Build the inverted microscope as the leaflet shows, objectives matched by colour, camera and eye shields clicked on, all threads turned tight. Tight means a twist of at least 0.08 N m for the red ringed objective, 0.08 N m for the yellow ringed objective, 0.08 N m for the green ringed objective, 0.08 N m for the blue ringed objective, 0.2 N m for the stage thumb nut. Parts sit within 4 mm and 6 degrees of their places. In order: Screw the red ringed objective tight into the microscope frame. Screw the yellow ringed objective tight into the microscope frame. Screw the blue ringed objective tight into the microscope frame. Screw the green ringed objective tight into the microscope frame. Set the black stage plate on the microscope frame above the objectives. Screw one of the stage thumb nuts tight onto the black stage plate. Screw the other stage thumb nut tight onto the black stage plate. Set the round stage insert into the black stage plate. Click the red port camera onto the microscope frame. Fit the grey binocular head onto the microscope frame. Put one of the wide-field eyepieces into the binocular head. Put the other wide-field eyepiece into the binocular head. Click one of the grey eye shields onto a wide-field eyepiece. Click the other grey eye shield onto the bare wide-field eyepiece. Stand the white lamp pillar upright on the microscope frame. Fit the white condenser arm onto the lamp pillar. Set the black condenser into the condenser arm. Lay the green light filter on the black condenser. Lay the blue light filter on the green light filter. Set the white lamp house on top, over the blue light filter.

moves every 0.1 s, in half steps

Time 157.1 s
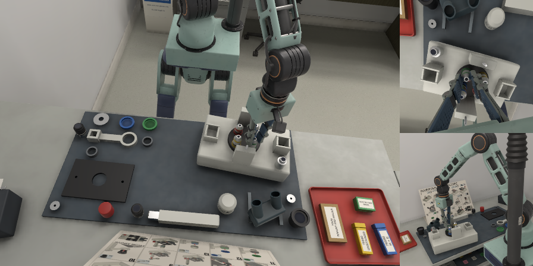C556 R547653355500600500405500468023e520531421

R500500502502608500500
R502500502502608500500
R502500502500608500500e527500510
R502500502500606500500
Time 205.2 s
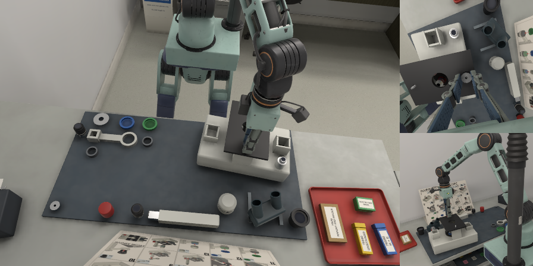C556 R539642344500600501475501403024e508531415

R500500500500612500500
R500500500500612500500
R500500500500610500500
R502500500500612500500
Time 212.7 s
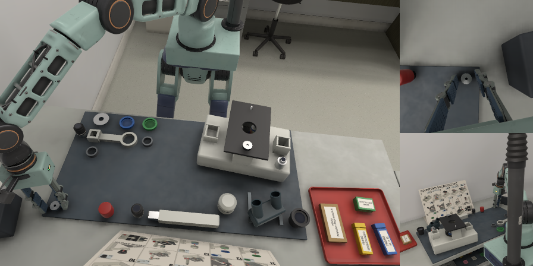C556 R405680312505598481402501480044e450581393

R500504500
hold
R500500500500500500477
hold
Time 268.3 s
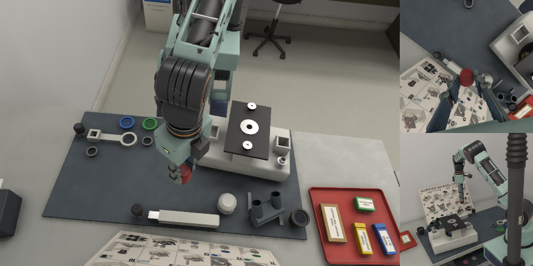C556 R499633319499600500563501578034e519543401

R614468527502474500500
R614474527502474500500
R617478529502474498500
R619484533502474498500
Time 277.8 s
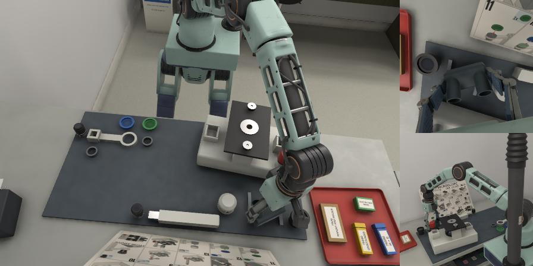C556 R555673309500600500409500458095e529568384

hold
R500476500
R498448502500496500500
R489414507500488500500
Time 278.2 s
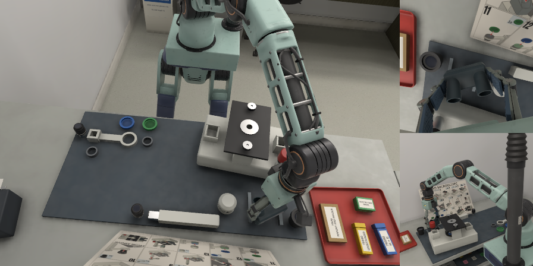C556 R554666309499600501410500456095e528565386

R475394516500482500500
R458394527500476500500
R443404539500472500500
R432416549500468500500
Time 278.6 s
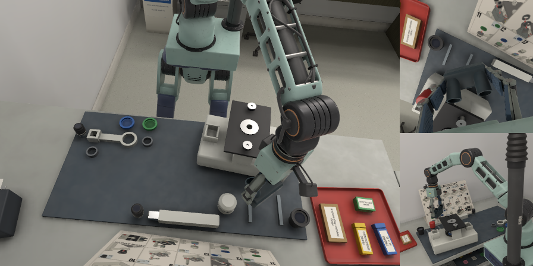C556 R544645316500600500420500439095e521550395

R426426558500464500500
R425438568502464500500
R424448574502464502500
R424458582502462502500
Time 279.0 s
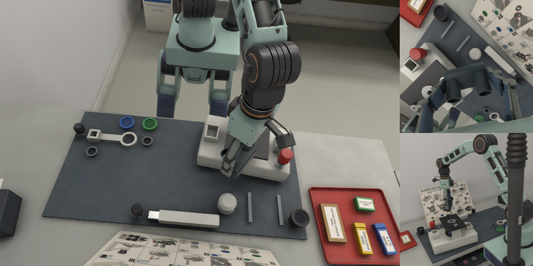C556 R527632331500600500441500419095e510535410

R431466590502462500500
R439476599502464500500
R452490604502466502500
R470514607502468502500
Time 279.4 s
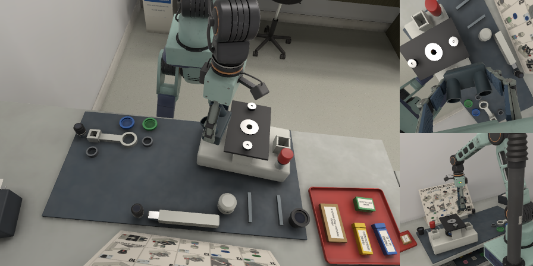C556 R516628351500600500462500408095e504524431

R490538599502472500500
R504560574502478500500
R509568541502484500500
R507560517502490500500
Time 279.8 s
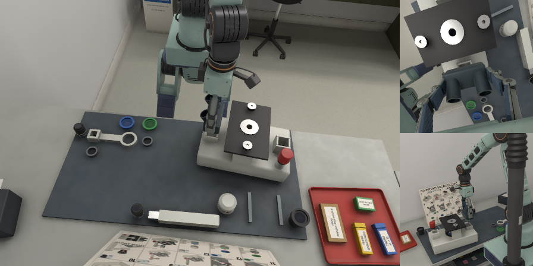C556 R516642367500600501480501402095e504522439

R502544506
R500518500
R500504500
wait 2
R500498500
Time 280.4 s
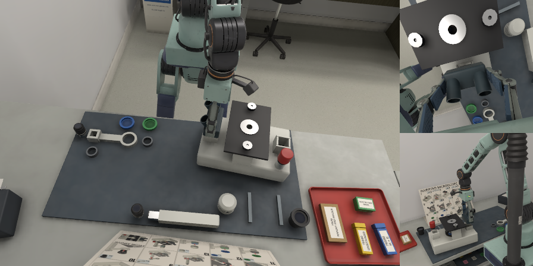C556 R516647367500600501480501402095e503523436

R500502500500500502500
R500504500
R502506500
R500506500
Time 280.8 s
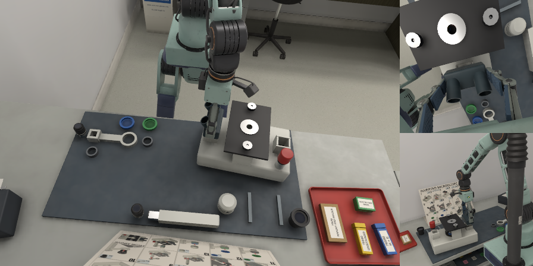C556 R516648367499600501480501402095e504523435

R500508500
R500508500
R500508500
R500508500
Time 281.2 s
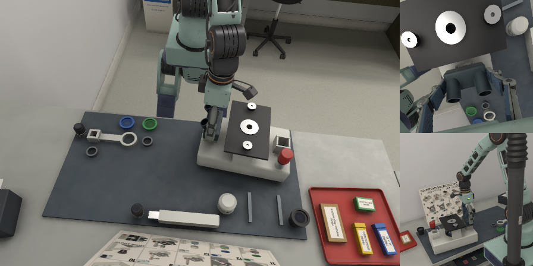C556 R516650367499600501480501402095e504524433

R500508500
R500508500
R500508500
R500508500
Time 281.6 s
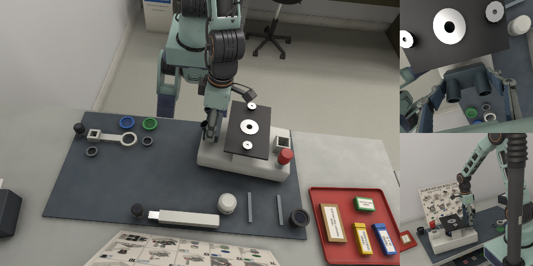C556 R516653367499600501480501402095e504524431

R500508500
R500508500
R500508500
R500504500
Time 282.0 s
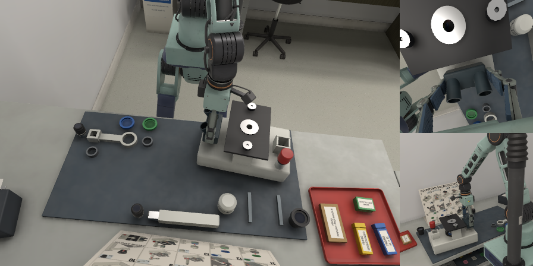C556 R516654367500600501480501402095e504525430

R500498500
hold
hold
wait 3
R500500500500500500515
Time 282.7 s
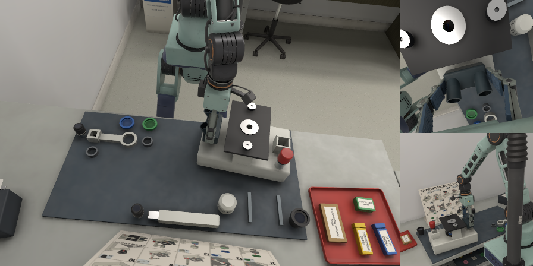C556 R516654367500600501480501402095e504525430

hold
hold
hold
hold
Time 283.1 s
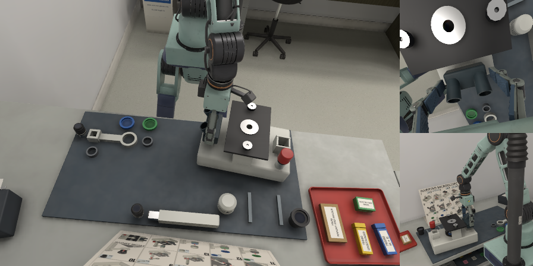C556 R516654367500600501480501402111e504525430

hold
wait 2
R500476502
R500454502
R500440502
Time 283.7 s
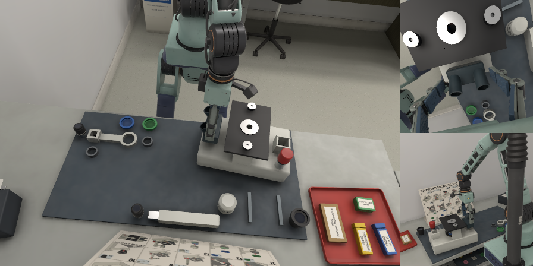C556 R516650368500600501480501402111e504523434

R498440496
R485446483500502500500
R469456464500504500500
R447476440500510500500
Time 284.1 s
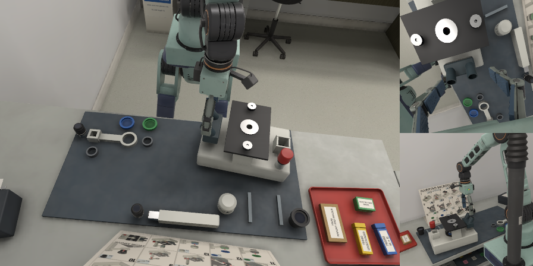C556 R512637362500600500478500402111e503522438

R430496419500514500479
R421508408500516500500
R421514410500518500460
R421520410498520500463
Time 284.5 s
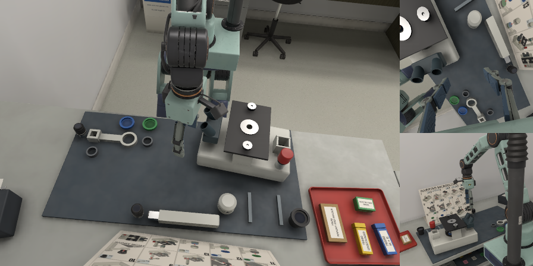C556 R494639343500600501465501406080e498528422

R421524410498520502463
R423526410498520502500
R425530410498520500500
R425536410498518500500
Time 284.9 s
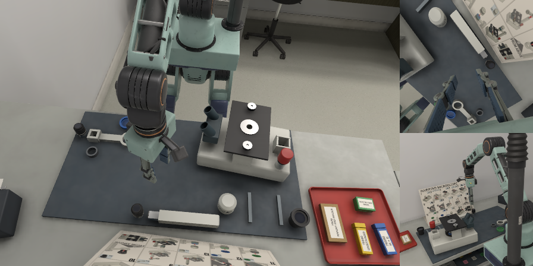C556 R480644325500600501453501412050e492539404

R425542414498516500500
R438548427498514500500
R451552444496510500500
R473550466
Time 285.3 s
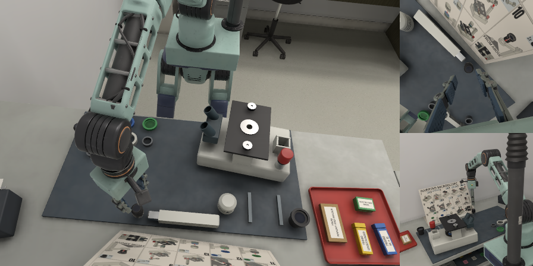C556 R465656308501600501444501417050e484556390

R493540487498502502500
R502522498
hold
hold
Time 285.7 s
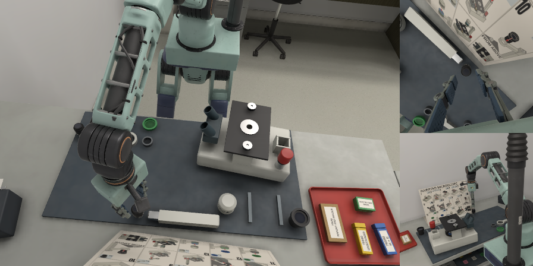C556 R464660308500600501444501417050e484559387

hold
R500518500
R500534500
R500546500
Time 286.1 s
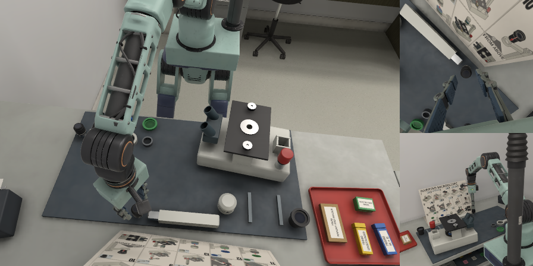C556 R464663308500600501444501417050e484561387

R500544500
R500538500
R500528500
R500514500
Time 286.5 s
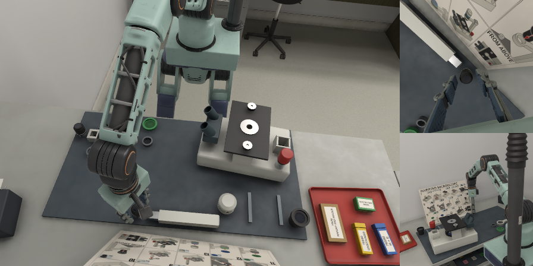C556 R464672308500600501444501417050e483564385

R500504500
hold
R500500500500500500477
hold
hold
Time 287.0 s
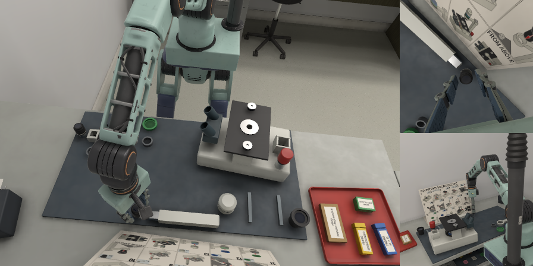C556 R464672308500600501444500417047e483564385

hold
hold
hold
R500500500500500500495
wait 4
R502474502500500498500
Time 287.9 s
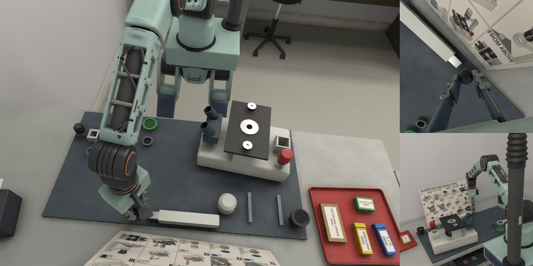C556 R464672308500600501444501417031e483564384

R505448510498500496500
R517428533497502490500
R529420560499504482500
R538420577498504476500
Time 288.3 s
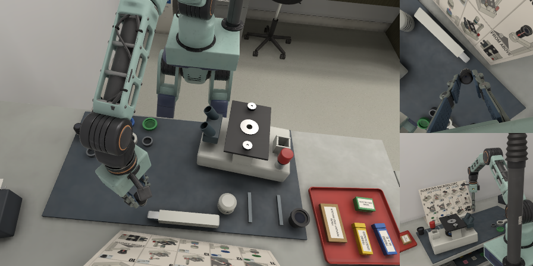C556 R468658315507600499443503418031e482552394

R543426587496506472500
R545432591498506468500
R547436593497506466500
R549440592497506466500
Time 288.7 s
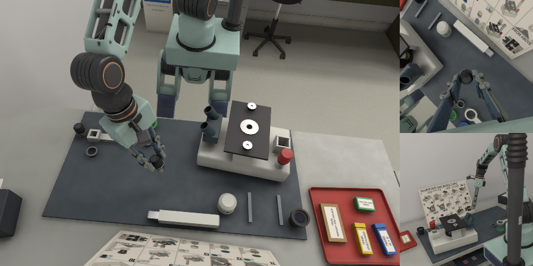C556 R477644332526596494440511420031e480535414

R551442594499504466500
R554446596500504468500
R557454594500504470500
R558470580500502476500
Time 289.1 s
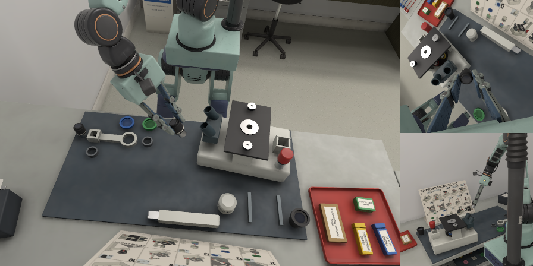C556 R488632352547588490441523423031e483526432

R555490560501500484500
R543512533501500490500
R529522510
R514518499
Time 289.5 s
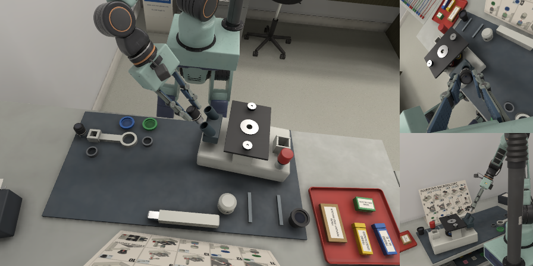C556 R499632363556582489443529423031e487524437

hold
hold
hold
hold
R502502500
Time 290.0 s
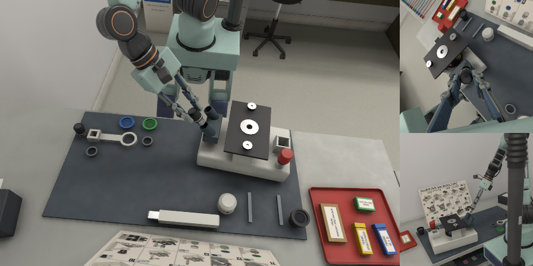C556 R500633363556582489443529423031e486524437

R504506498
R504506498
R504506500
R506506500
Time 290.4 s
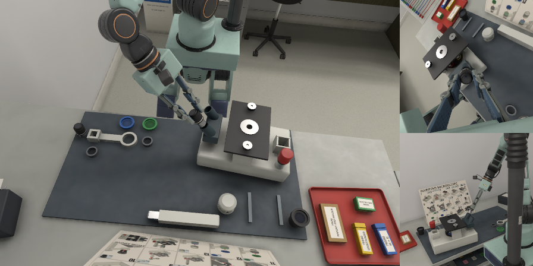C556 R501634363556582489443529423031e486524436

R506508500
R506508500
R504508500
R504508500
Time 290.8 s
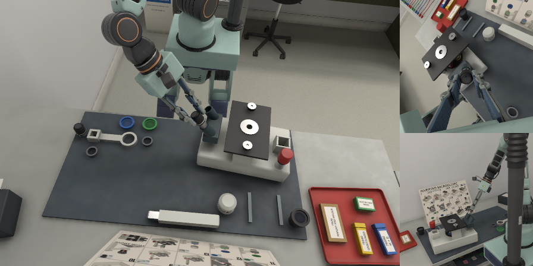C556 R502636362556582489443529423031e486524435

R506508500
R506508498
R504506498
R504506500
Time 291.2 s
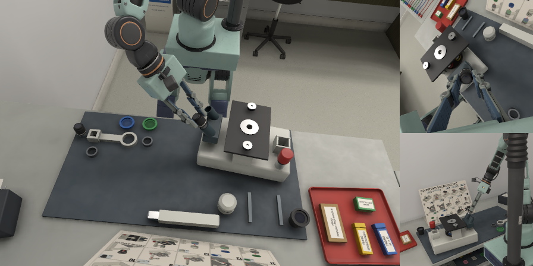C556 R503638362556582489443529423031e485525434

R504508500
R506508500
R506508500
R506508500
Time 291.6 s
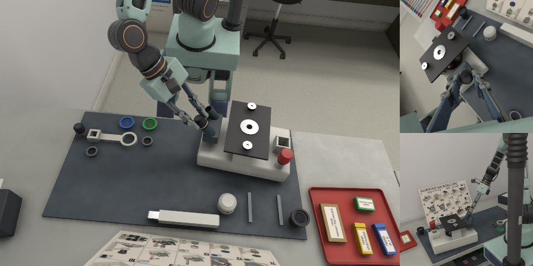C556 R504639362556582489443529423031e485525434

R504508500
R500500500
hold
hold
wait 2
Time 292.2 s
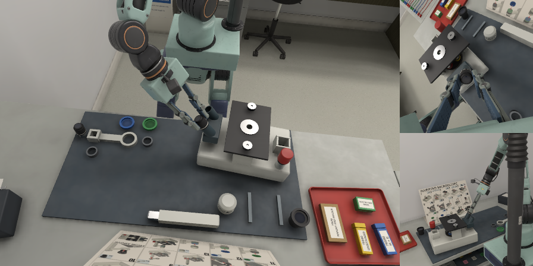C556 R504640362556582489443529423031e485525433

hold
R500500500500500500513
hold
hold
hold
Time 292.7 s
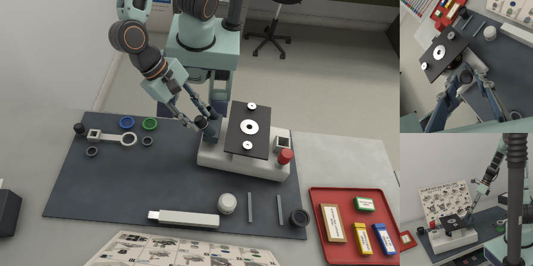C556 R504640362556582489443529423044e485525433

hold
hold
R486482503
R470464506
R449462510500502502500
